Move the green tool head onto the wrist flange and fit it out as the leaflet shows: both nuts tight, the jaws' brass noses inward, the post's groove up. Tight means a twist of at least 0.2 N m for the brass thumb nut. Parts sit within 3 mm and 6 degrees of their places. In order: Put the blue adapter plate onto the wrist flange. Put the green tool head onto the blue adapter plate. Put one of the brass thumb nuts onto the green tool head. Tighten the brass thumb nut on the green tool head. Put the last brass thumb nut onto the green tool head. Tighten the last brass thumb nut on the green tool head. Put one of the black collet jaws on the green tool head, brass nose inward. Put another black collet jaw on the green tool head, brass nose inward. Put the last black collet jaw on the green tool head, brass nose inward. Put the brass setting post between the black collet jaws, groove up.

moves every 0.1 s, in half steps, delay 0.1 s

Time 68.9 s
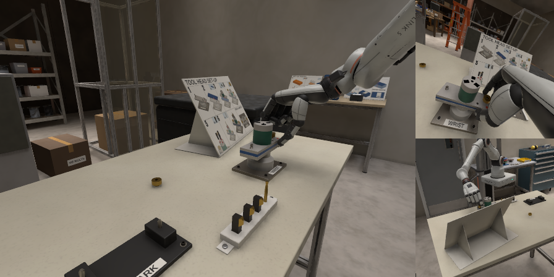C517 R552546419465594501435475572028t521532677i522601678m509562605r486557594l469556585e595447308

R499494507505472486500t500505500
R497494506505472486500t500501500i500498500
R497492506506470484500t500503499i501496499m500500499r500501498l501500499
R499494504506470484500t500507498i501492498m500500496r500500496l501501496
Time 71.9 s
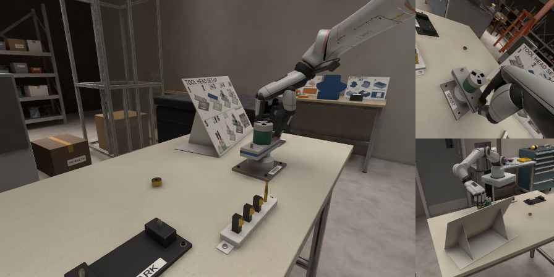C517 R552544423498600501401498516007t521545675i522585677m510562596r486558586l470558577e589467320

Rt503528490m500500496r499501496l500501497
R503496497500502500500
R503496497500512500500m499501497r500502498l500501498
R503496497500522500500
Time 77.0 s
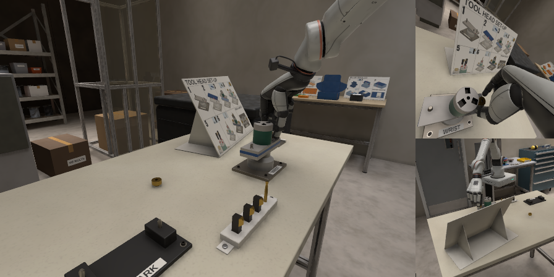C517 R552544423500600502472498596017t522540676i522595678m509562603r486558590l469556581e581438299

Rl500500503
R500500497r500499502l500500502
hold
hold
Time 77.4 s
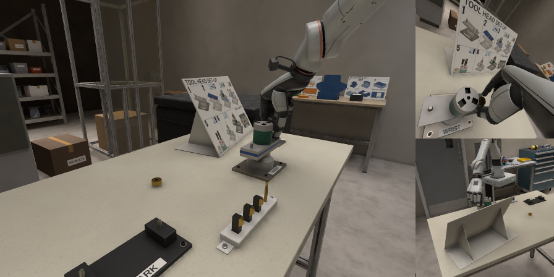C517 R552544423500600502472498596017t522540676i522594678m509562605r486557593l469556584e581438299

hold
R500498497500486500500t500498500i499500500
R500498497500472500500
R501498499500466500500
R501498499499464501500
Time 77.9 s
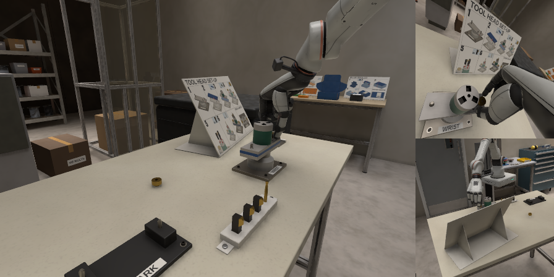C517 R552544423501600502462498593018t522538676i521595678m509562605r486557594l469556584e582439300

R501498499500464503500i501500500m499500501l501500500
R501496499500466503500
R500496497500466503500
R500496497500464503500
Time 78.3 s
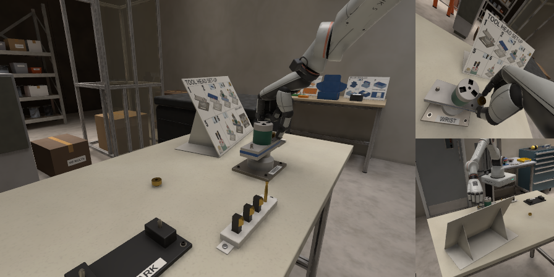C517 R552544423500600502439499579019t522538676i522595678m508562606r486557594l470556584e585442304

R501498499500464503500
R501498499499466501500
R500498497499466501500
R500498497499466501500
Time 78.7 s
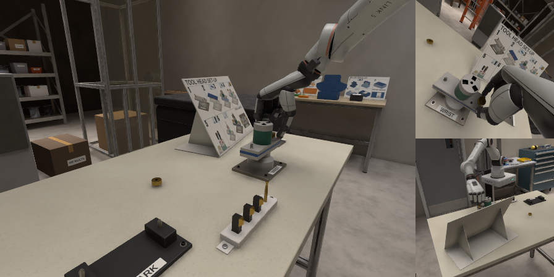C517 R552544423499600502420498560019t522538676i522595678m508562606r486557594l470556584e587448309

R500498497499468501500
R503498497499472501500m499500500
R503498497499482501500
Ri501500500
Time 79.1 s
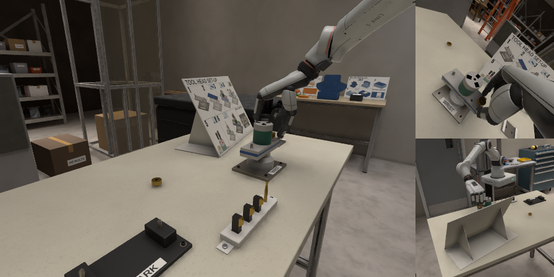C517 R552544423499600502408498539019t522538676i522595678m508562606r486557594l470556584e589455314

R500498497m499500500
hold
Rt500502500i500498500
Rt500504500i500496500
Rt500504500i500496500
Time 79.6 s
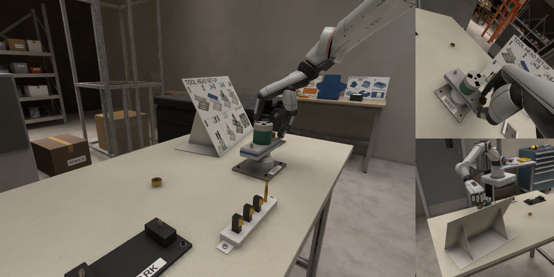C517 R552544423498600501407498537018t522538676i524594678m507562606r486557594l470556584e589456315

Rt499504500i500496500
Rt500504500i501495500
Ri501495500m499500500
Rt500504500i500499499
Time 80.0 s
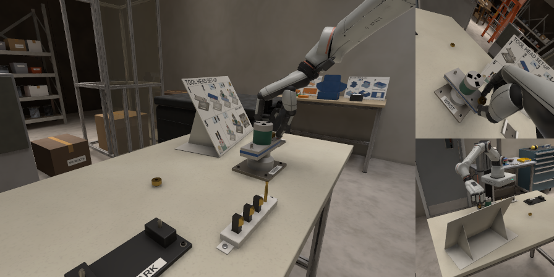C517 R552544423498600501407498537011t521544676i524590679m507561605r486557594l470556584e589456315

Rt500505499i500493498
Rt501516495i501482494m501500496r500501497l500500497
R500498497t503527490i504471489r500500496l501500496
Rt503530489i504469488m501500495r500500496
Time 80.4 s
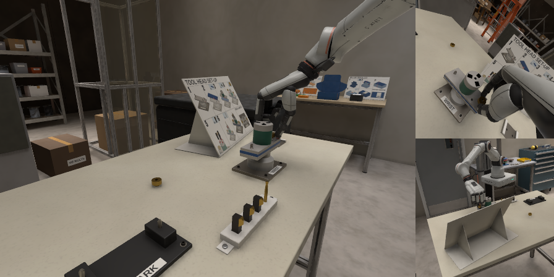C517 R552544423498600501407498537007t521546676i525587678m507562603r486557592l470556583e589456315

Ri501469488m501500495r500500496l501501496
Rt509528490m501500496r500500496
Rt513529490m501500496r500501496l500501497
Rt514529489m501500496r500501496l500501497
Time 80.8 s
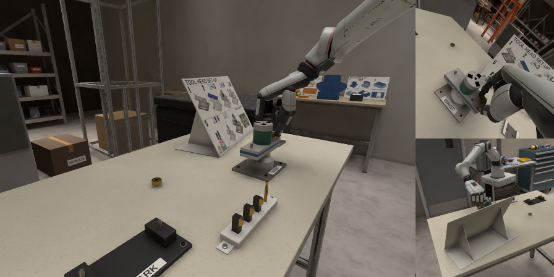C517 R552544423498600501407498537003t514548675i531584678m508562597r486557587l470557578e589456315

Rt515530489i496472488m501500496r499501496l500501497
Rt515530489m501500496r499501496l500501497
R501496499501508499500
R503498500500520500500t508531488i505471488m500501497r500502498l500501498
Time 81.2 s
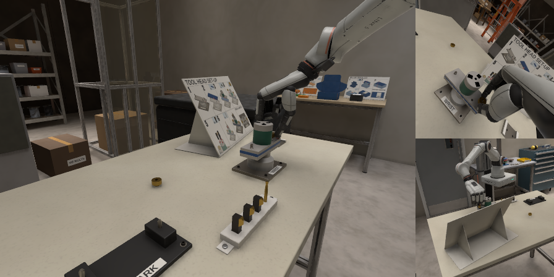C517 R552544423498600501407498538006t523546676i522586678m509562592r486558582l469558574e589456315

R503498497500526500500
R501498496501528501500t504531488m500502498r500502498l500501499
R500498497503530500500
R500496497501530499500
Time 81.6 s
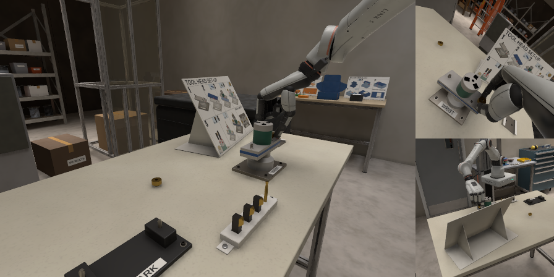C517 R552544423498600501417497555007t524547676i522586678m510564589r486560580l469559572e588451311

R500496497501530499500t503530489
R500496497500530500500
R501496499500530500500
R501496499501528499500
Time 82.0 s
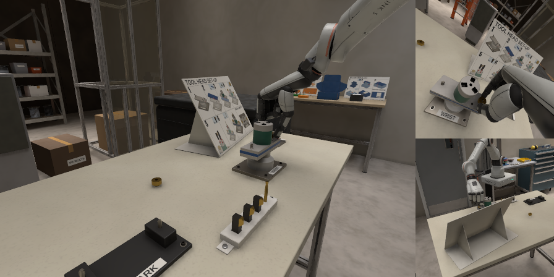C517 R552544423498600501431498572007t522547676i522586678m510564589r486560579l469560572e587445306

R501496499501528499500
R501496499501528499500
R501496499501528499500
R501496499501526499500
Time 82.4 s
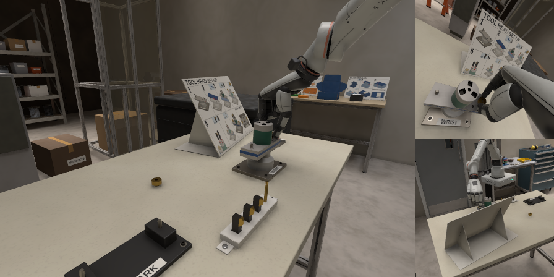C517 R552544423498600501448498585007t521546676i522586678m510564589r486560579l469560572e585441303

R501496499501524499500
R501496499501522499500
R501496499501520499500
R501498499501520499500t505530489r499501500
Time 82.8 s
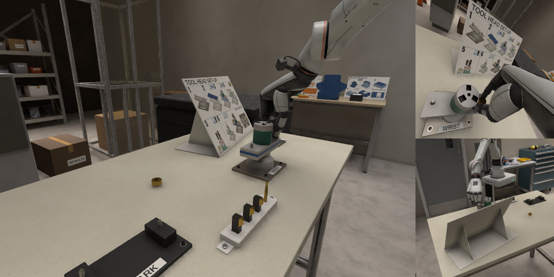C517 R552544423499600502464498593007t520546676i522586678m510564589r486560579l469560572e583439300

R501498499501514499500
R501496499500506497500
hold
hold
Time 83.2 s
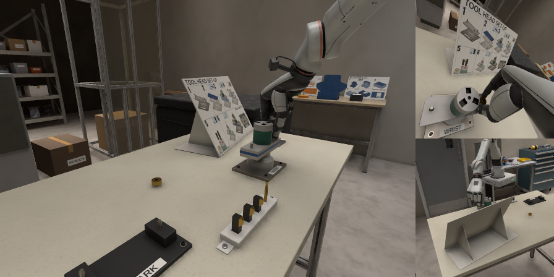C517 R552544423500600502472498596007t519546676i522585678m510564589r485561580l469560572e581438299

hold
R500498497
hold
hold
hold
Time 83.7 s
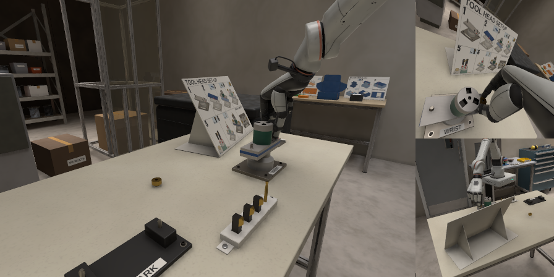C517 R552544423500600502472498596007t518546676i522586678m510564589r485561580l469560572e581438299

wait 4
Rt505522493i503480493
Rt501506498i501494498
Rt500499500i500501500r501500500l499500500
Ri500501500
Rt501499500i500502500
Rt501498500
Rt501495500i499505500m500500503r499499502l501500502
Rt502496500i499505500m500498507l502497504
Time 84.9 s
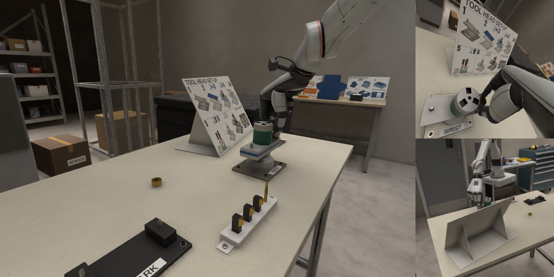C517 R552544423500600502472498596012t518543676i522589678m510564589r486561580l467560572e581438299

Rm500496508r500497508l501498504
Rm499500507r500498505l501498507
Rt501500500m499501506r500499503
Rm499501506r500500503l501500504
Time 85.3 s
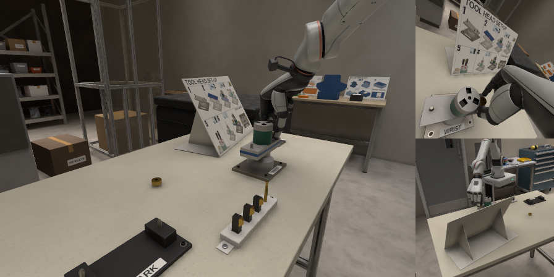C517 R552544423500600502472498596017t520539676i521594678m509561597r486558587l469557578e581438299

Rm500499505l501500502
Rm500500503r500500503l501500502
Rm500501503r500500503l500500502
R500498497500498500500t501499500i500501500r500500503l500499502
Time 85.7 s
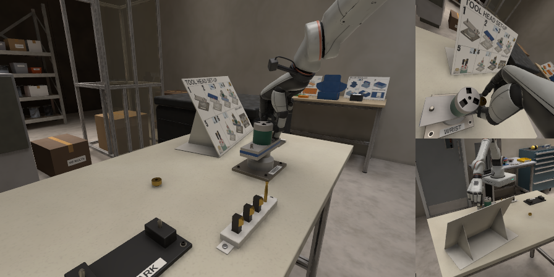C517 R552544423500600502472498596017t521539676i521594678m509561604r486558590l469556582e581438299

R503498497500486500500i500501500r500500503
R504498498500474500500i499500500r500499502l501499501
R504498501500468503500i500499500
R501498499500466503500
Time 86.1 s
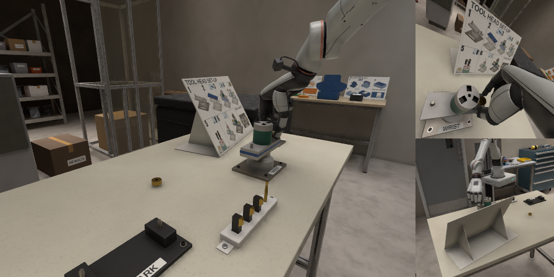C517 R552544423500600502462498593019t522538676i521595678m509562605r486557593l469555585e582439300

R501496499501466501500
R500498497501466501500
R500498497499464501500
R501498499499464501500
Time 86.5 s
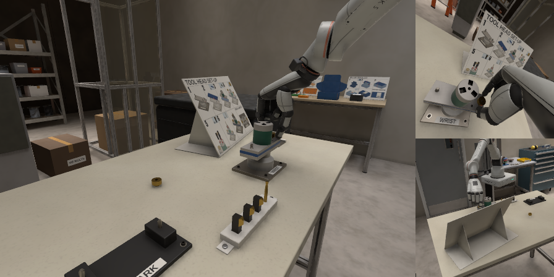C517 R552544423500600503440498580019t522538676i522595678m509562605r486557594l470555585e585442303

R501498499500464503500
R500498497500466503500
R500498497499466501500
R500498497499466501500
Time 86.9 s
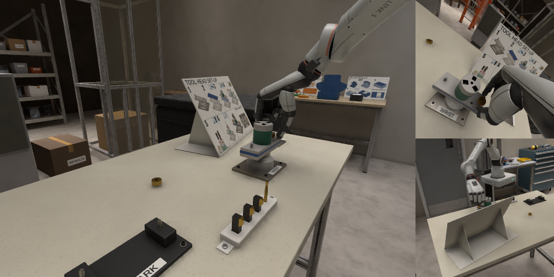C517 R552544423499600503421498561019t522538676i522595678m509562605r486557594l470555585e587447308

R501500499499464501500
R501498499499466501500
R501500499499468501500
R500498497499472501500
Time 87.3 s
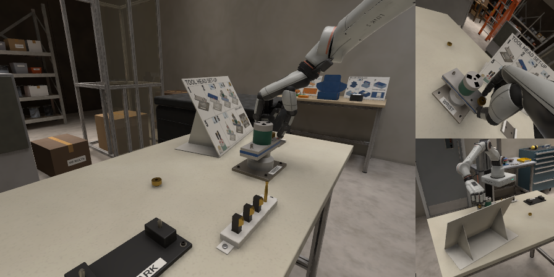C517 R552544423498600502408498538019t522538676i522595678m509562605r486557594l470555585e589455314

R500500497497484500500
hold
hold
hold
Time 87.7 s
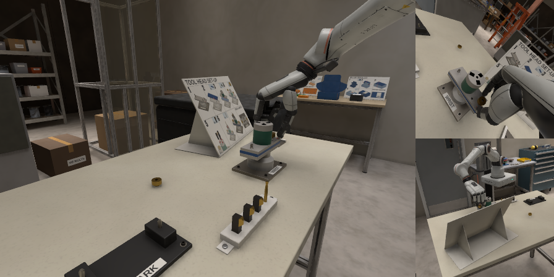C517 R552544423498600501403498525019t522538676i522595678m509562605r486557594l470555585e589462318

Rt500501501i500497500
Rt500503501i500495500
Rt500504500i500495500
Rt500506500i500495500
Rt499505500i500494500
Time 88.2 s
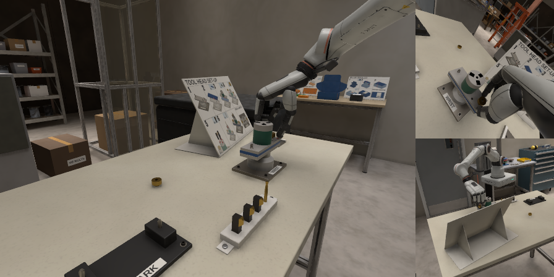C517 R552544423498600501403498526015t522541677i522591678m509562606r486557594l470555585e589462318

Rt499505500i500494500
Rt500502499i500498499
Rt501513496i502487496m500500498r500500498l500501498
Rt502525492i504476491m500499495r500500496l501500496
Rt503533488i506468487r500500496l501501496
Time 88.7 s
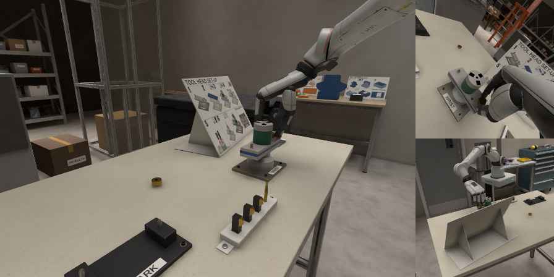C517 R552544423498600501403498526009t522544677i522587678m509562605r486557593l470555584e589462318

Rm500500495r500500496l501501496
Rm500500495r500500496l501501496
Rm500500496r500501496
R500498494m500500496r500501496l500501497
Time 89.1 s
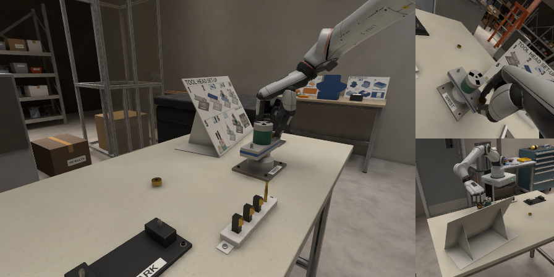C517 R552544424498600501403498526007t523546676i526586678m509562598r486557587l470557579e589462318

Rm500500496r500501496l500501497
R500498494500500500500m500500496r499501496l500501497
R500498494500510500500t502531489m500500496r499501497l500501497
R500498494500522500500
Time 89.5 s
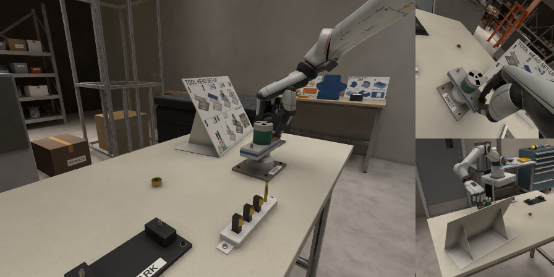C517 R552544424498600501404498527006t523546676i526586678m509562593r486558582l470558575e589461318

R500498494500528500500t504531489m500502498r500502498l500501498
R498498496500530500500
R500496497501530499500
R500496497501528499500t509531489i501469487m500500499r499502499
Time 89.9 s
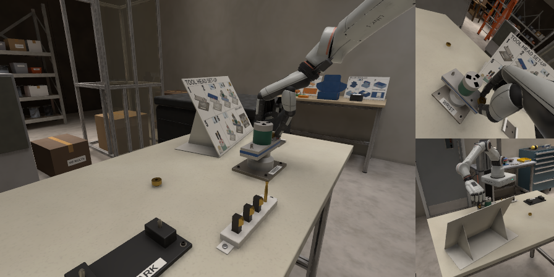C517 R552544423498600501411498545007t519547676i527585678m509564590r486560580l469559572e589454313

R500496497503530500500
R501496499503530500500t512531489
R503496500501530499500
R503496500501532499500t516532489i505470488
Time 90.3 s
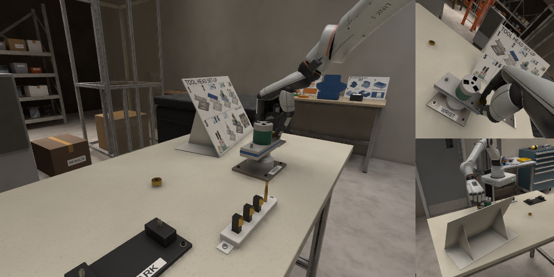C517 R552544423498600502423497563007t515546676i523585678m509564589r485561579l469559572e587447308

R503496500501530499500
R503496500501530499500
R501496499501522499500
R501496499501514499500
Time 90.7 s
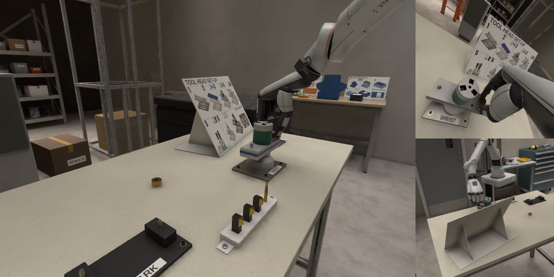C517 R552544423498600502439498579007t516546676i525585678m509564589r485561579l469559572e586442304

R500496497501512499500t515532488
R500496497501512499500
R501496499500510500500t516533488
R500496497500512500500
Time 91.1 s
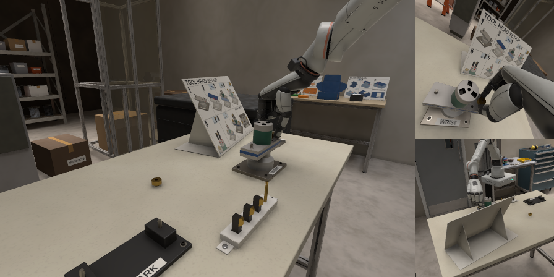C517 R552544423499600502446498584007t518546676i524585678m509564589r485561579l469559572e585441302

R500496497501518499500
R500498497501522499500
R500498497500524500500t517533488i503471488
R500496497500522500500
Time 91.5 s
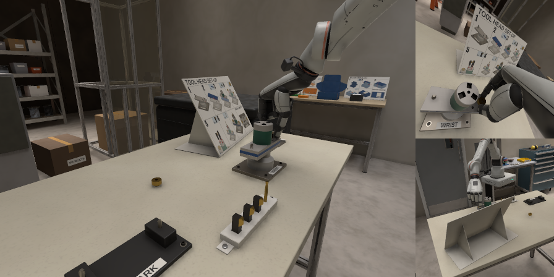C517 R552544423499600502456498590007t518546676i525585678m509564589r485561579l469559572e583439301

R501496499501516499500
R500498497501512499500
R500498497500510500500t518534487
R500498497500508500500
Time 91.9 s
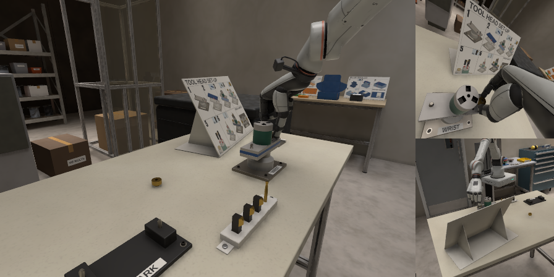C517 R552544423499600503466497594007t518546676i524585678m509564589r485561579l469559572e582438300

R500498497500508500500
R500498497500500500500t520534487
hold
R501498499
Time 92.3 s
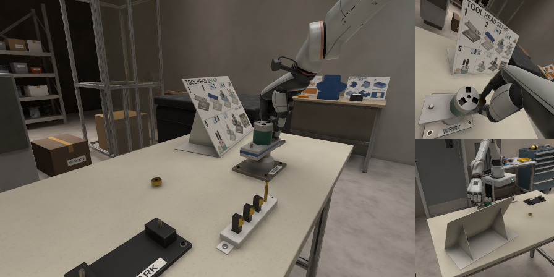C517 R552544423499600502468497595007t518546676i524585678m509564589r485561579l469559572e582438299

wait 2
Rt513523493i501481493
Rt503505499i500495499
Rt500499500i500501500
Rt501499500i500501500
Rt502499500i500502500
